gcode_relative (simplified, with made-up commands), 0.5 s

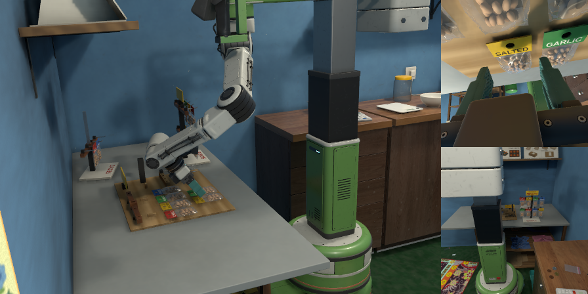R 549 124 858, -57 -1 -82, 2 -100 0, 64. Base. Camera 899 1550 1459, -29 -91 -29, -95 31 -6

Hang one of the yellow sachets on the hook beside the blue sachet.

G91 G1 X-1.6 Y1.4 Z-29.6 A-0.4 B0.3 C0.0 S64.2
